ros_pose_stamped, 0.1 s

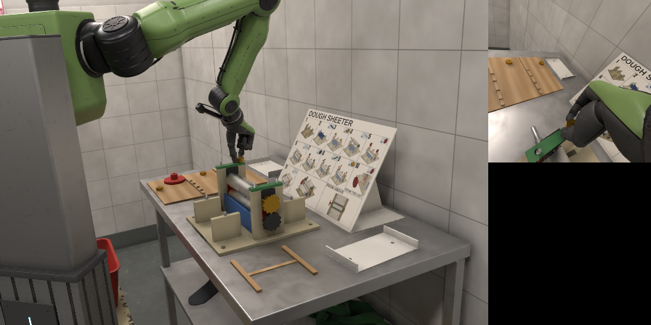R 431 -294 169, 3 12 -99, 95 -30 -1, 4, tips 15 33 123, 16 61 124, 7 45 63, -10 43 56. Base. Camera -809 -663 533, 92 26 -28, 25 -97 -6
pose: {position: {x: 0.4313, y: -0.2936, z: 0.1694}, orientation: {x: -0.804, y: -0.591, z: -0.049, w: 0.041}}
gripper: {position: 0.0045}
thumb: {thumb_x: 0.0153, thumb_y: 0.0334, thumb_z: 0.1234}
index: {index_x: 0.0158, index_y: 0.0612, index_z: 0.1244}
middle: {middle_x: 0.0069, middle_y: 0.0447, middle_z: 0.0625}
ring: {ring_x: -0.0101, ring_y: 0.0429, ring_z: 0.0556}
base: {forward: 0.0000, left: 0.0000, turn_left: 0.000}

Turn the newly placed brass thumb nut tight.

pose: {position: {x: 0.4311, y: -0.2994, z: 0.1702}, orientation: {x: -0.809, y: -0.585, z: -0.056, w: 0.036}}
gripper: {position: 0.0000}
thumb: {thumb_x: 0.0163, thumb_y: 0.0384, thumb_z: 0.1224}
index: {index_x: 0.0168, index_y: 0.0562, index_z: 0.1234}
middle: {middle_x: 0.0069, middle_y: 0.0448, middle_z: 0.0625}
ring: {ring_x: -0.0101, ring_y: 0.0421, ring_z: 0.0562}
base: {forward: 0.0000, left: 0.0000, turn_left: 0.001}
